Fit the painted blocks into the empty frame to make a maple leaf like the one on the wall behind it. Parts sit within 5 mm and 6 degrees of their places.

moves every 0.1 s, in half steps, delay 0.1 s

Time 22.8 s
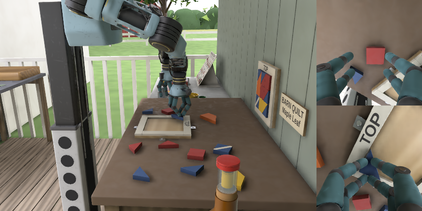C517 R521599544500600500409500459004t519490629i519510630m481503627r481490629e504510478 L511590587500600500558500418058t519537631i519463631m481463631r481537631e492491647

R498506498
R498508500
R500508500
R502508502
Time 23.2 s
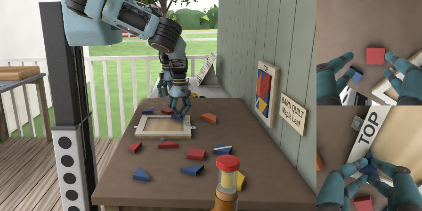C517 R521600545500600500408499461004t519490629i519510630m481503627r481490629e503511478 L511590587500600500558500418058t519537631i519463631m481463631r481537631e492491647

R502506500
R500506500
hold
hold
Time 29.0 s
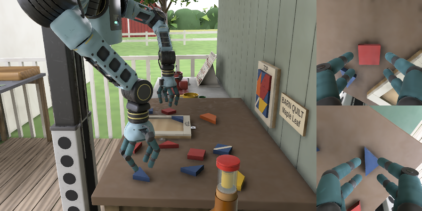C517 R483599432500600500409500458029t519477631i519523631m481523631r481477631e439487406 L510597581500600500558500418058t519537631i519463631m481463631r481537631e497496641

R496526500
R496526500
R498522500
R498516500
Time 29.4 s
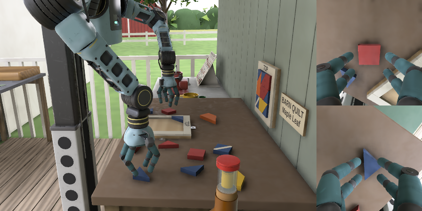C517 R483604431500600500409500458029t519477631i519523631m481523631r481477631e442488406 L510597581500600500558500418058t519537631i519463631m481463631r481537631e497496641

hold
hold
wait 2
Rt500505500i500495500m500495500r500504500
hold
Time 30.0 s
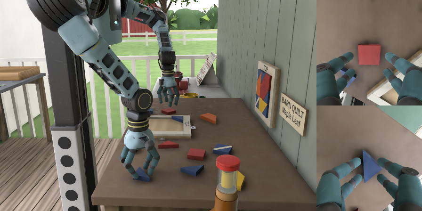C517 R483605431500600500409500458029t519477631i519523631m481523631r481477631e444489406 L510597581500600500558500418058t519537631i519463631m481463631r481537631e497496641

Rt500506500m500495500r500504500
Rt500506500i500495500m500495500r500504500
Rt500506500i500495500m500495500r500504500
Rt500506500m500495500r500504500
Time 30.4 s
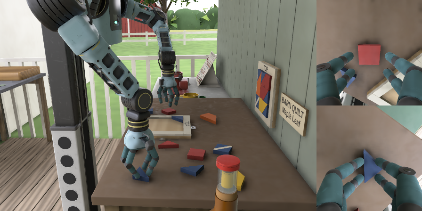C517 R483605431500600500409500458019t519483631i519518631m481518631r481481631e444489406 L510597581500600500558500418058t519537631i519463631m481463631r481537631e497496641

Rt500500499i500501500m500501500r500504500
Rt500499499i500501500m500501500r500501500
Rt500506498i500493498m500493498r500505499
Rt500508498i500490497m500489497r500507497
Rm500490497
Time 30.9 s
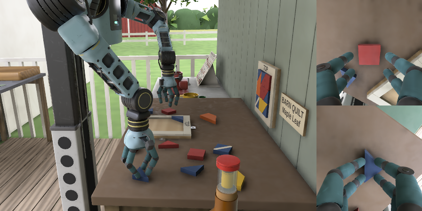C517 R483605431500600500409500458014t519486631i519516631m481516631r481485631e444489406 L510597581500600500558500418058t519537631i519463631m481463631r481537631e497496641

hold
R500504500t500504498i500493497m500493497r500505498
Rt500505498i500491497m500491496r500506498
Rt500506498i500490496m500490496r500507497
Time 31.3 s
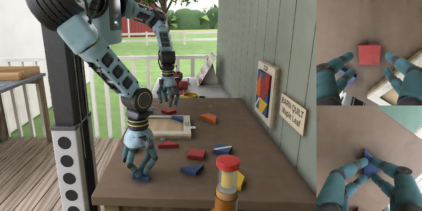C517 R483605431500600500409500458006t519491630i519513630m481512631r481488629e444489406 L510597581500600500558500418058t519537631i519463631m481463631r481537631e497496641

Ri500489495m500489495r500509496
R500502500t500507497i500487494m500487494r500510496
R500498500t500508497i500486494m500486494r500511496
R500486500
R500468500
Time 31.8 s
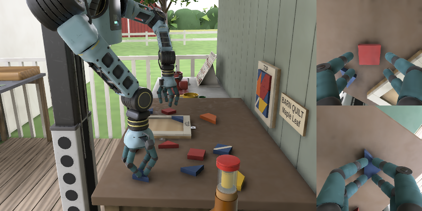C517 R483605431500600500409500458006t519490630i519513630m481512630r481488629e444489406 L510597581500600500558500418058t519537631i519463631m481463631r481537631e497496641

R499454510
R496446526500498500500
R498454552500496500500
R501466578500492500500
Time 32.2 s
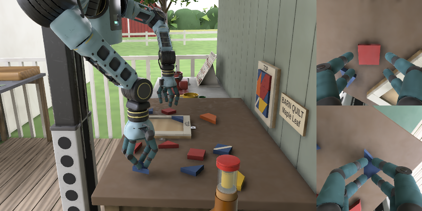C517 R483597434500600500410500457006t519490630i519512630m481512630r481488630e439487406 L510596581500600501558500418058t519537631i519463631m481463631r481537631e497496641

R505482604500490502500
R504492622500490502500
R505496634500488500500
R504498640500488500500e608546523
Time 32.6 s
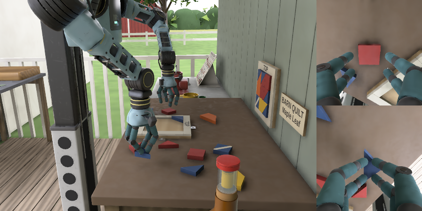C517 R484594450499600500412499453006t519490630i519512630m481512630r481488630e445489406 L510597581500600501558500418058t519537631i519463631m481463631r481537631e497496641

R502498642500488500500e618552536
R502498642500488500500e621558550
R502498642502488500500e618560564
R504500640502488500500
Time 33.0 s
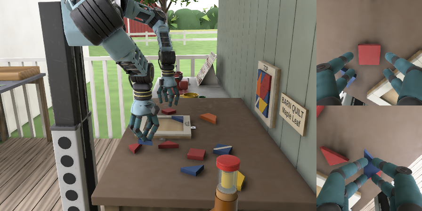C517 R485594474500600499416499446006t519490630i519512630m481512630r481488630e464497411 L510597581500600501558500418058t519537631i519463631m481463631r481537631e497496641

R504498640502488500500
R504500640502488500500
R501502634502488500500
R503510624502490498500e567550607
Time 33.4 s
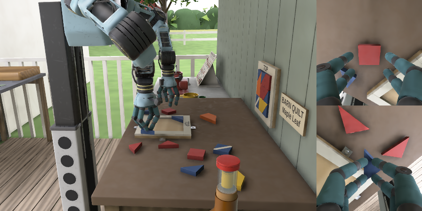C517 R486594497499600499419499441006t519490630i519512630m481512630r481488630e482508425 L510597582500600501558500418058t519537631i519463631m481463631r481537631e497496641

R501516602502490498500
R501520576
R500518548502496500500
hold
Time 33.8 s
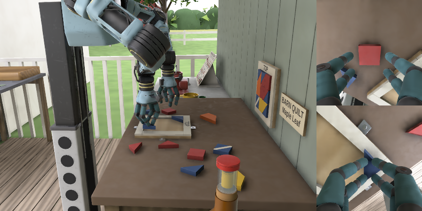C517 R486597514500600500423500437006t519490630i519512630m481512630r481488630e491516441 L510597582500600500558500418058t519537631i519463631m481463631r481537631e497496641

R499504508
hold
hold
hold
hold
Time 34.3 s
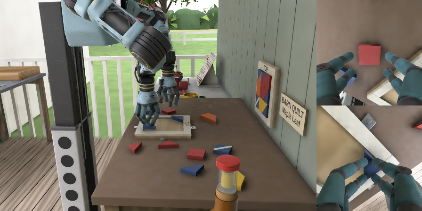C517 R486598516500600500423500436006t519490630i519512630m481512630r481488630e492517444 L510597582500600500558500418058t519537631i519463631m481463631r481537631e497496641

R498500498
R498500496
hold
R498500496
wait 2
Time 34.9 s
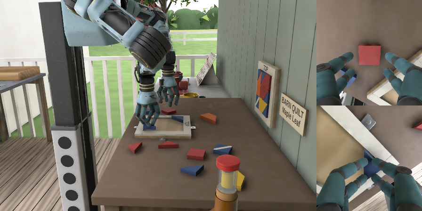C517 R486598516500600500423500436006t519490630i519512630m481512630r481488630e492517444 L510597582500600500558500418058t519537631i519463631m481463631r481537631e497496641

hold
R498500498500498500500 L498502500
R500502500500496500500 L498506500
R500504500 L498510500
R500506500 L500512500
R498508500500498500500 L500514500
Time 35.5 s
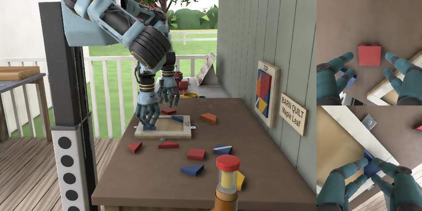C517 R487599516500600500424500435006t519490630i519512630m481512630r481488630e492517444 L510598582500600500558500418058t519537631i519463631m481463631r481537631e497496641

R498508500 L498514500
R496508498 L498514500
R494508497 L498514500
R494508495 L500514500
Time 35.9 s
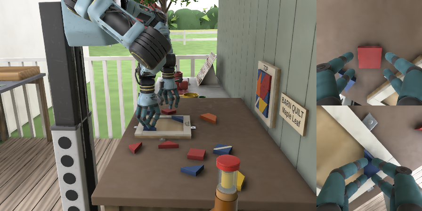C517 R487600516500600500424500435006t519490630i519512630m481512630r481488630e492518445 L511600582500600500558500418058t519537631i519463631m481463631r481537631e498498640

R496508496 L498514498
R498506496 L498512498
L498512498
L498512498
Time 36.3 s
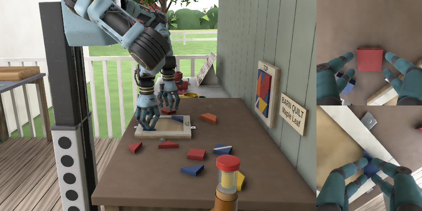C517 R486601516500600500425500434006t518490631i519512630m481512630r481488630e491518444 L511603582500600500558500418058t519537631i519463631m481463631r481537631e498499639

L498514498
L498510498
L498506498
hold
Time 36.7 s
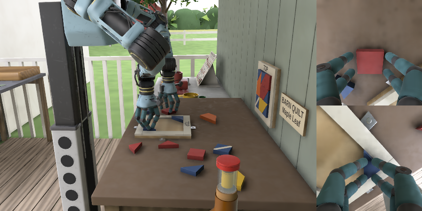C517 R486602516500600500425500434006t518490631i519512630m481512630r481488630e491518444 L511605582500600500558500418058t519537631i519463631m481463631r481537631e498500638

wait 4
L498498496
L497498494
hold
hold
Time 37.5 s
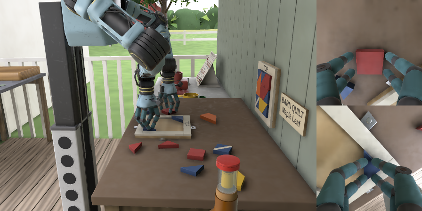C517 R486601516500600500425500434006t518490631i519512630m481512630r481488630e491518444 L511605582500600500558500418058t519537631i519463631m481463631r481537631e498500638

hold
hold
Rt500506497i500490495m500490495r500509496 Lt500495500i500505500m500505500r500495500
Rt500493500i500504499m500504499r500495500
R498498498t500479501i500520501m500520501r500480501 Lt500495500i500505500m500505500r500495500
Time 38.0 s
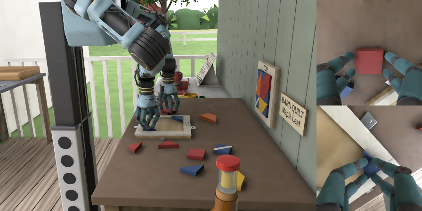C517 R486602516500600500425500434006t518489630i519512630m481512630r481488630e491518444 L511605582500600500558500418054t519535631i519465631m481465631r481535631e499500638

R498496498t500474501i500526502m500526502r500475502 Lt500495500i500505500m500505500r500495500
R498486500t500477500m500522501r500479501 Lt500495500i500505500m500505500r500495500
R500476498t500489500i500512500m500512500 Lt500501500i500499500m500500501r500499500
R513470491500498500500t500497500 Lt500497499i500506499m500506499r500494499
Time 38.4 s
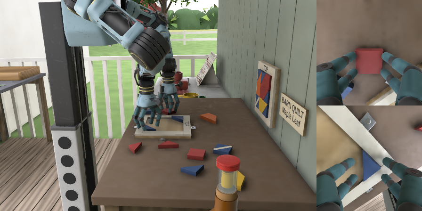C517 R486600515500600500424500435055t518463631i519534631m481534631r481466631e491518444 L511605581500600500558500418046t519530631i519468631m481468631r481531631e499500638

R530470477500494500500 Lt500495499i500509498m500509498r500492498
R557480459498490500500 Lt500494499
R581488443500488500500 Lt500494500i500508499m500509499r500492499
R604496427500484500500 Lt500494499i500508499m500508499r500492499
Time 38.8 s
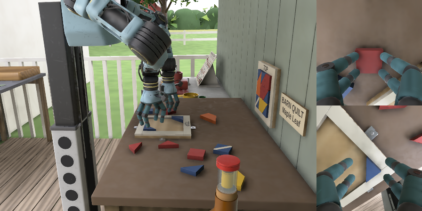C517 R492596511500600500427500432059t518462631i519537631m481537631r481463631e492514441 L511605581500600500558500418036t519527630i519474630m481474630r481526630e499500638

R617498416500482500500 Lt500494499i500509499m500509499r500491499
R625498411500482498500e499452466 Lt500494499i500510498m500510498r500490498
R629498411500482498500 Li500512498m500511498r500489498
R629498411500480498500 L498500500t500493498i500513497m500513497r500488497
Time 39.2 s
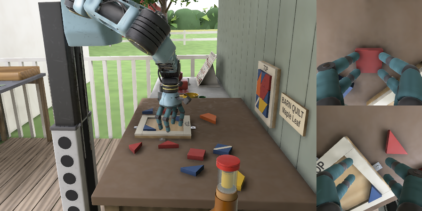C517 R512596498499600500434500425059t518462631i519537631m481537631r481463631e491507434 L511605581500600500558500418034t519525630i519474630m481474630r481525630e498500638

R629498411500480498500 L498496500t500492498i500514496m500514496r500486496
R629498411500480498500 L498480500e501484506
R625498411500480498500 L498460498
R615502418500482498500 L499448484500506500500
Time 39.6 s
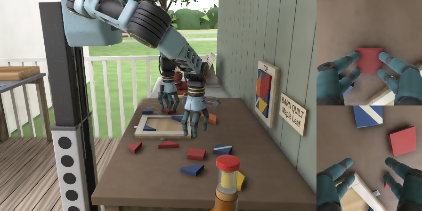C517 R534596483499600500443500418059t518462631i519537631m481537631r481463631e492502432 L511603581500600500558500418034t519525630i519474630m481475631r481525630e498500639

R602506427498484498500 L501448462500512500500
R577514443498486498500 L504460429500522500500
R557518459 L506474401500530500500
R530516477500494498500 L507486375500538500500e570514402
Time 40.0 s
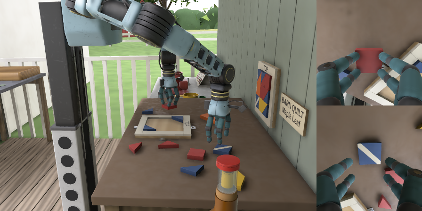C517 R550597471499600500451500413059t518462631i519537631m481537631r481463631e494502436 L511595574500600500551500414034t519525630i519474630m481475631r481525630e500497638

L508494359500542500500e570518382
L509496349498546500500e563520368
L507498347498546500500e549522363
L507498347498546500500
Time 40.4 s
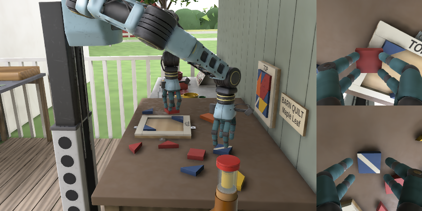C517 R553599469500600500452500412059t518462631i519537631m481537631r481463631e495504438 L513594551500600501529501404034t519525630i519474630m481475631r481525630e512500619

L507498349498546498500
L506504359498544498500
L505512375498538498500
L504518403498530498500
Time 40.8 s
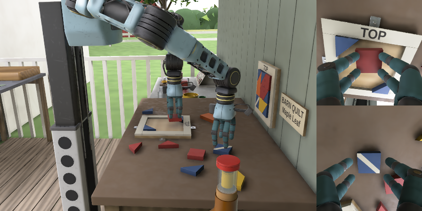C517 R553599469500600500452500412059t518462631i519537631m481537631r481463631e495504438 L515595526500600501503501400034t519525630i519474630m481475631r481525630e516503596

L502520434498522498500
L503514464
L501508486
hold
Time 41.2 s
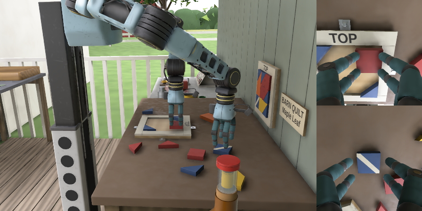C517 R553599469500600500452500412059t518462631i519537631m481537631r481463631e495504438 L515598515500600501491501400034t519525630i519474630m481475631r481525630e515507583

R498498502
hold
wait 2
L498498504
R498496504 L499500506
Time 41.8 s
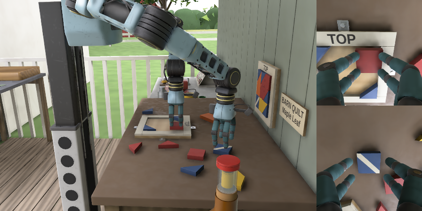C517 R553599469500600500452500412059t518462631i519537631m481537631r481463631e495504438 L515598514500600500491500400034t519525630i519474630m481475631r481525630e514507582

L499500508
hold
hold
hold
